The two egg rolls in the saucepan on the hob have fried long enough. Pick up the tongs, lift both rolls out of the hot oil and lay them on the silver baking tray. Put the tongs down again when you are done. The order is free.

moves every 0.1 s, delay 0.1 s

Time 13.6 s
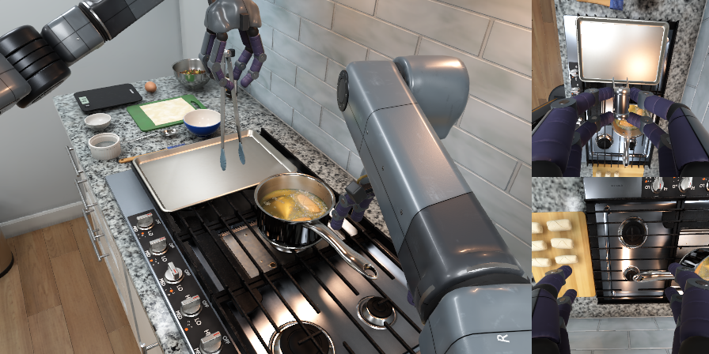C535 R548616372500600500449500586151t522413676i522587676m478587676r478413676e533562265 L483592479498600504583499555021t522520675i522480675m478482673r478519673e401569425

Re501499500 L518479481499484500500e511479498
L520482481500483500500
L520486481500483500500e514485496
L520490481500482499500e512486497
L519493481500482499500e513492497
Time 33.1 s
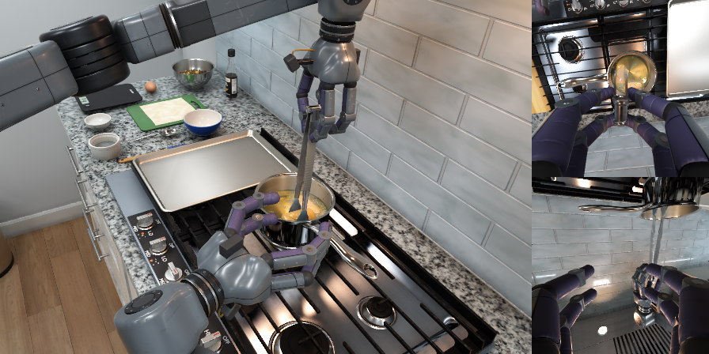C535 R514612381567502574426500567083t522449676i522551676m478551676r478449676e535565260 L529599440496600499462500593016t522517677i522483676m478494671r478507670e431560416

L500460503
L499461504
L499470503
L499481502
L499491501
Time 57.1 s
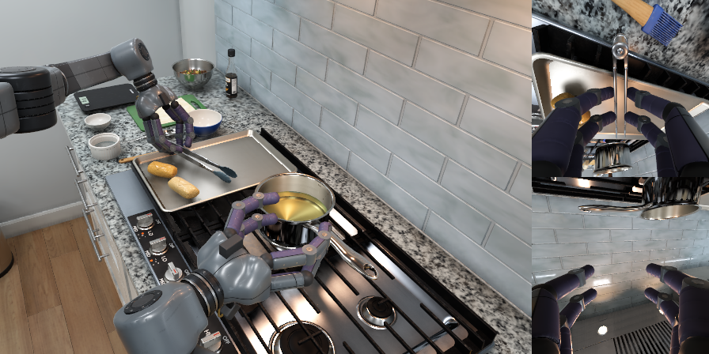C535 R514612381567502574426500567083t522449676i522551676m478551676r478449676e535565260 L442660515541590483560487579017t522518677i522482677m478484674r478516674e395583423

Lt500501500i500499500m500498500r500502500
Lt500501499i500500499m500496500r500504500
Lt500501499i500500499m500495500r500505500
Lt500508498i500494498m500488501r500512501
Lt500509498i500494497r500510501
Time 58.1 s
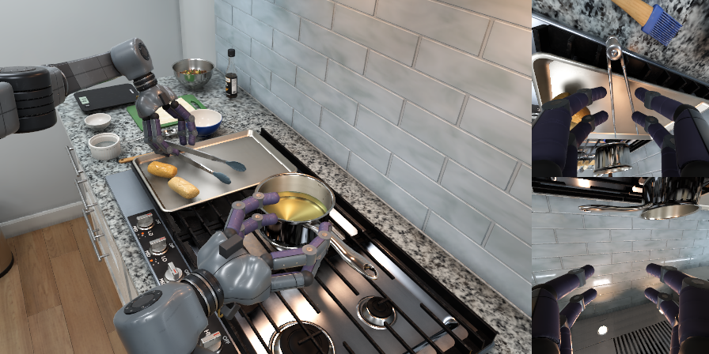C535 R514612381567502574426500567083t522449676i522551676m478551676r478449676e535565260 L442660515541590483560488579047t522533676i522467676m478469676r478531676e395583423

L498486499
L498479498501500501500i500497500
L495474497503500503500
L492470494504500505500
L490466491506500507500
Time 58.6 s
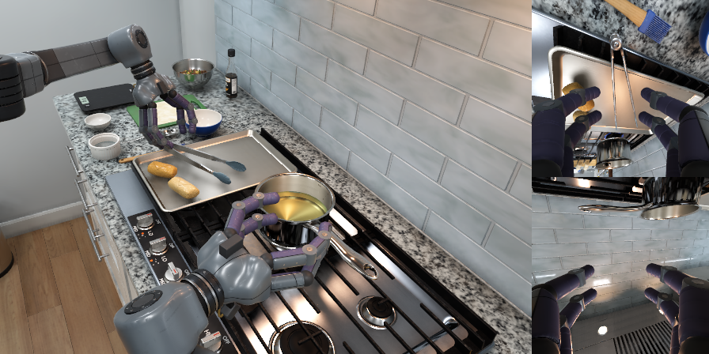C535 R514612381567502574426500567083t522449676i522551676m478551676r478449676e535565260 L441652514539591485560487579064t522542676i522458676m478459676r478542676e382579424

L488463489508500508500
L487464489508500509500
L488467490507500508500
L491473492506500507500
L494482495504500505500
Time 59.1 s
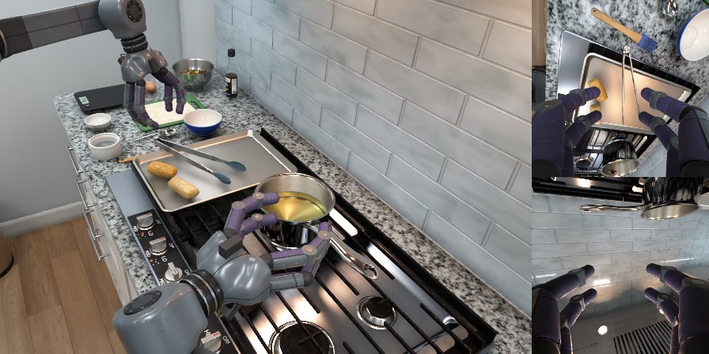C535 R514612380567502574426500567083t522449676i522551676m478551676r478449676e535565260 L433632509523597500562486577064t522542676i522458676m478459676r478542676e361567421

L497490497502501503500
hold
hold
L500500500
hold
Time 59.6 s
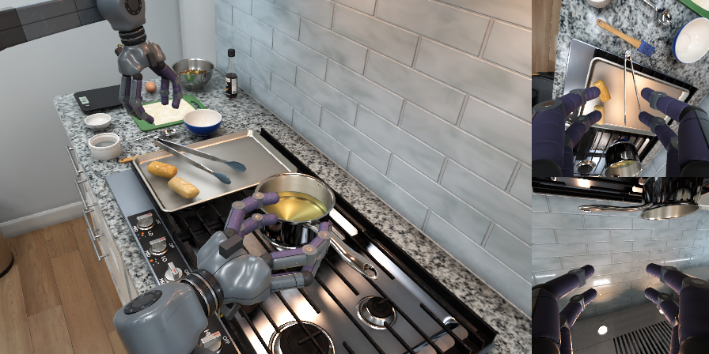C535 R514612381567502574426500567083t522449676i522551676m478551676r478449676e535565260 L432628508518598502563486576064t522542676i522458676m478459676r478542676e358565420

hold
hold
hold
hold
hold
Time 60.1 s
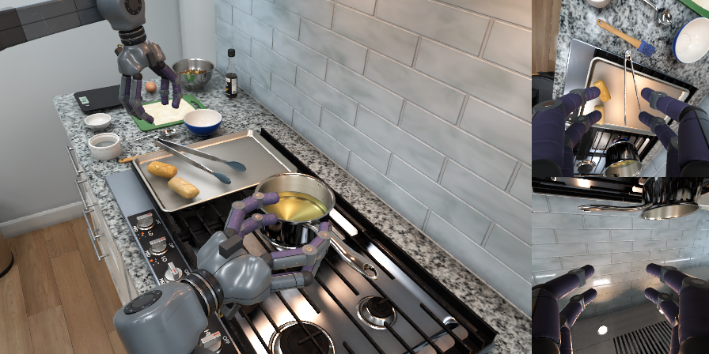C535 R514612381567502574426500567083t522449676i522551676m478551676r478449676e535565260 L432628508519598502563486576064t522542676i522458676m478459676r478542676e358565420

hold
hold
hold
hold
hold
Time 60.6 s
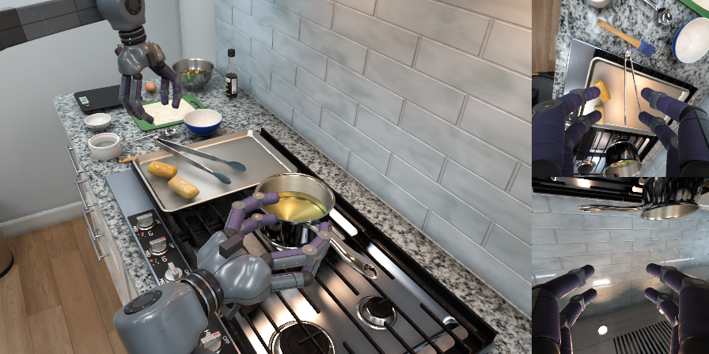C535 R514612381567502574426500567083t522449676i522551676m478551676r478449676e535565260 L432628508519598502563486576064t522542676i522458676m478459676r478542676e358565420

hold
hold
hold
hold
hold
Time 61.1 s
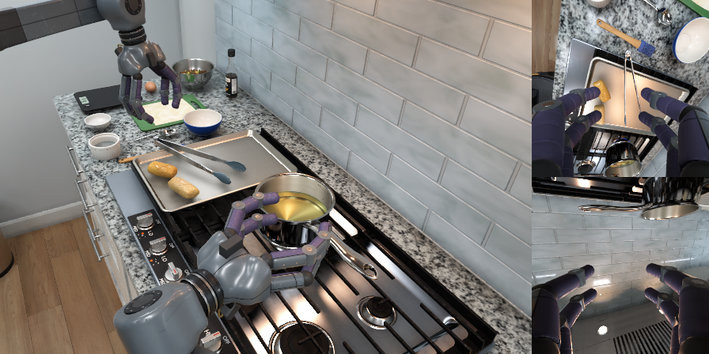C535 R514612381567502574426500567083t522449676i522551676m478551676r478449676e535565260 L432628508519598502563486576064t522542676i522458676m478459676r478542676e358565420

done
